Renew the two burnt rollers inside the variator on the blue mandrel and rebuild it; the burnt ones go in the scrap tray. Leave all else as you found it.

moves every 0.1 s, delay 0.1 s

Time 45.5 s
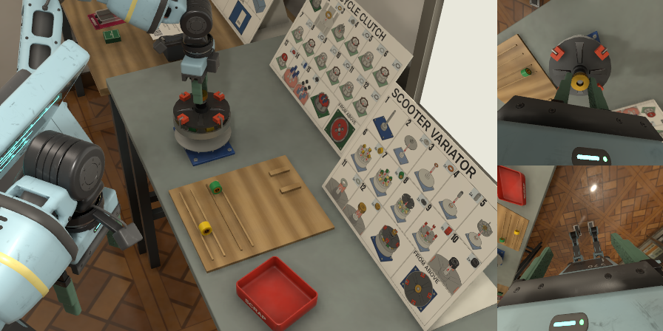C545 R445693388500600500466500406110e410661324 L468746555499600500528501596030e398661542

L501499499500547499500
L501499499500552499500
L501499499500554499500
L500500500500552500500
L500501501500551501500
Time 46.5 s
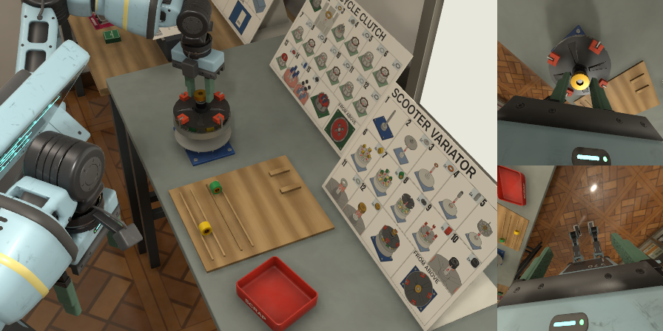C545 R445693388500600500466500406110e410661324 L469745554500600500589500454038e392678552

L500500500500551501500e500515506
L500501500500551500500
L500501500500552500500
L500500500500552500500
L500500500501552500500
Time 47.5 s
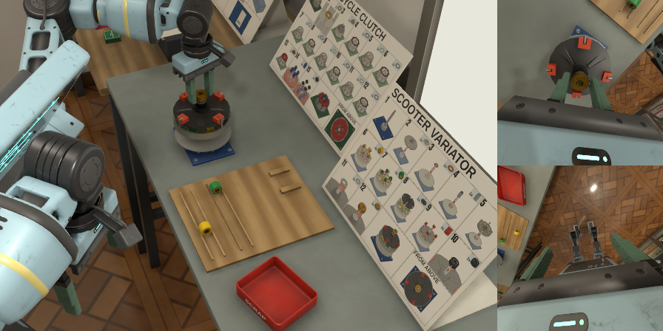C545 R445692388500600500466500406110e410661324 L469745554500600500418500442038e391690557

L499500500500551500500
L500500500500551500500
L500500500500552500500e501509502
L500500500500552500500
L500500500500549500500
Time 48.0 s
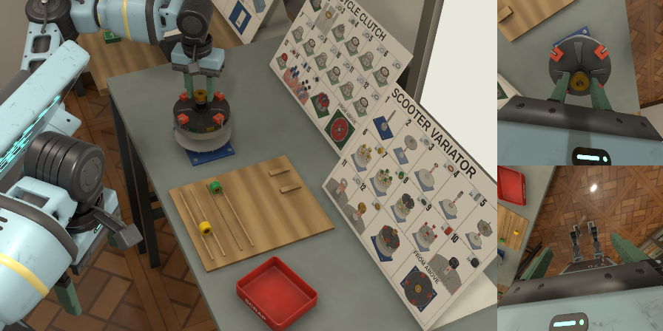C545 R445693388500600500466500406110e410661324 L469745554499600500406500535038e391694558

L500500500501541500500
L500500500500528500483
L500500500500505500500
L500500500500483500500e499500500
L500500500500465500500
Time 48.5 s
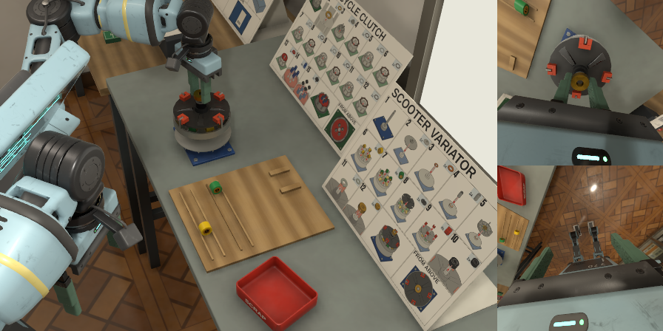C545 R445693388500600500466500406110e410661324 L469745554499600500431500572031e391696559

L500500500500453500500
L500500500500448500500e499495499
L500500500500449500500
L500499500500448500500
L500499500500448500500
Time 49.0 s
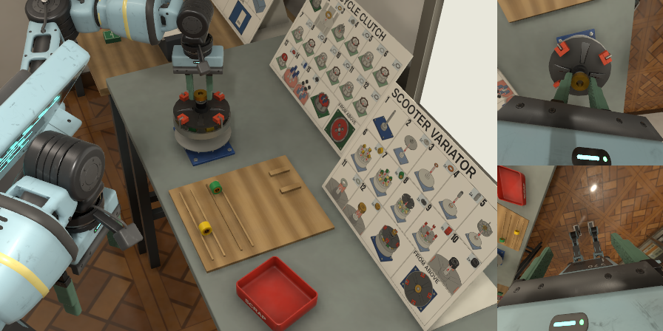C545 R445693388500600500466500406110e410661324 L469745554500600500400499493031e391693558

L500499500500448500500
L500499500500449500500e499494498
L500499500500449500500
L500499500500448500500
L500498500500448500500
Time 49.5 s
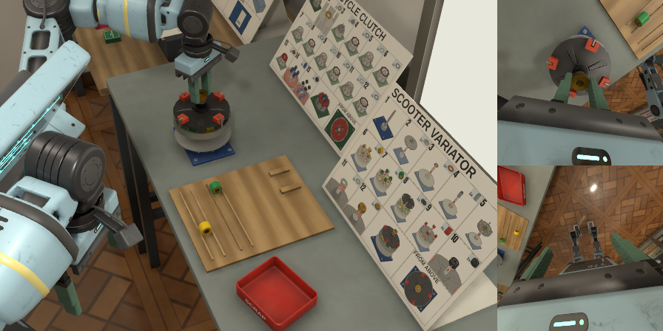C545 R445693388500600500466500406110e410661324 L469745554500600500450500413031e391689557

L499498500500449500500e499491497
L499498500500449500500
L500498499500448500500
L500498499500448500500
L500498499500449500500e500490496
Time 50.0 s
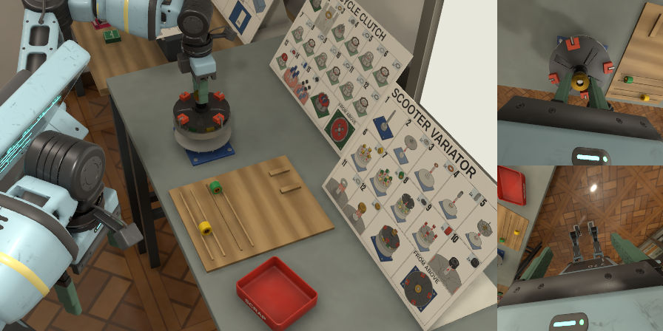C545 R445693388500600500466500406110e410661324 L469745555499600500544500410031e391683555

L500497499500448500500
L500497499500448500500
L500497499500449499500
L500497499500449499500
L500497499500449500500
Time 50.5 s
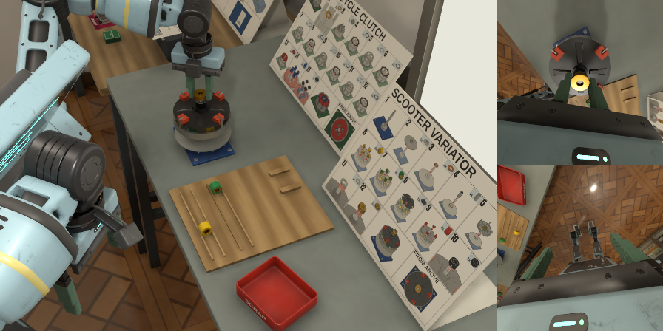C545 R445693389500600500466500406110e410661324 L469745555500600500597500476031e392676552

L501497499500448500500e503487493
L501496498500448499500
L501496498500448499500
L501496498500448499500
L501496499500450499500
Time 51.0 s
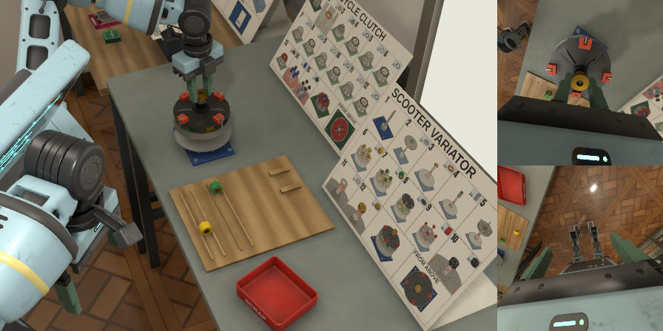C545 R445693389500600500466500406110e410661324 L468745555499600500568501574031e394668547

L502496499500459499500
L501496499500471499500
L501499499500485500500
L501500499500495500500
hold
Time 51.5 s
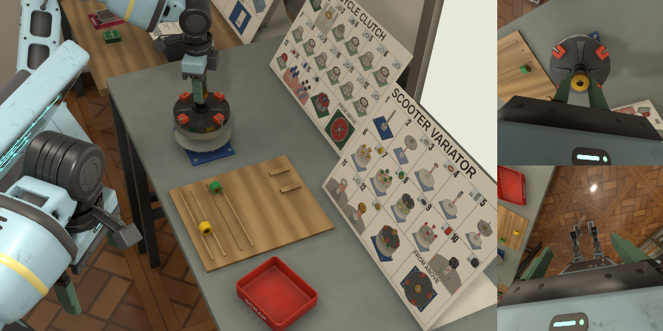C545 R445693388500600500466500406110e410661324 L468744555499600500518500598031e397661542

hold
L501493498
L503486497499502500500
L506487491500507500500
L510493485500512500500
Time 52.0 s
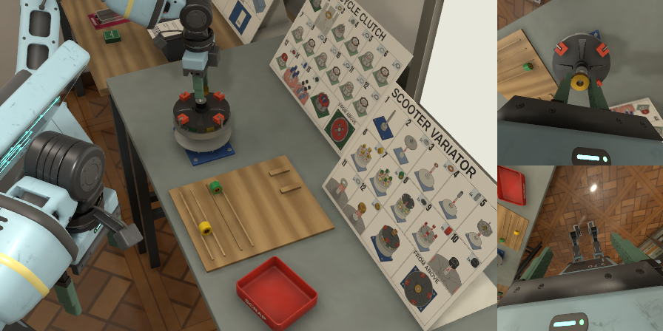C545 R445693388500600500466500406110e410661324 L469741554500600500519500598031e397660542

L512502482500516500500
L513509481500517500500
L513513480500518500500
L514513480500518500500
L514512481500518500500
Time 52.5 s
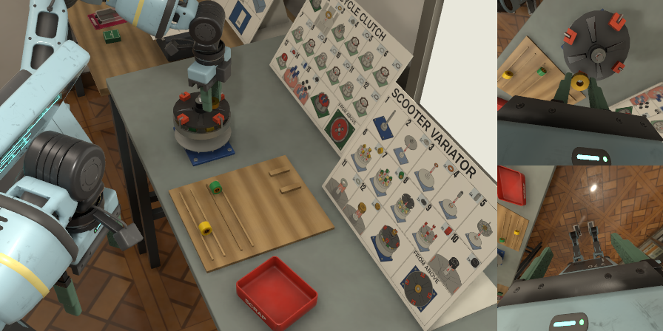C545 R445693388500600500466500406110e410661324 L476744543500600500549500587031e402663543

L513513481500517500500
L512514481500517500500
L513515481500518500500
L513515482500518500500
L512516482500518500500
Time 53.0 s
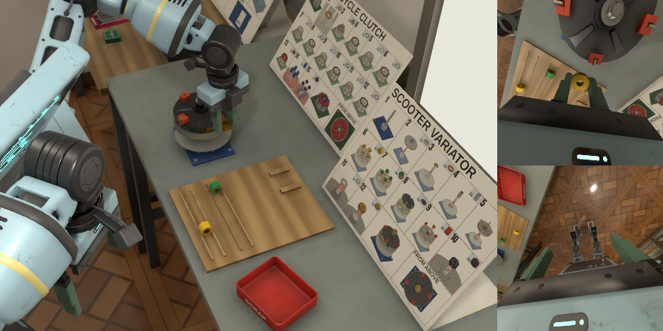C545 R445693388500600500466500406110e410661324 L484751533500600500575500566031e411669546

L511517483500518500500
L511517483500518500500
L512516483500517500500
L512517483499517500500
L512517483499518500500e517524505
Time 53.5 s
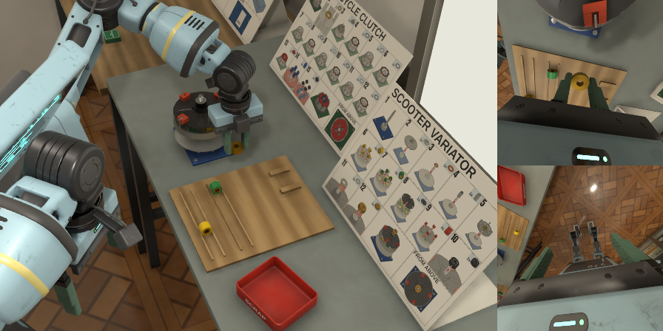C545 R445693388500600500466500406110e410661324 L490760524499600500593500538031e421677549

L512517483500518500500e518526504
L511518484500518500500
L510520485500517499500
L507522490500512499500
L503523495500508500500
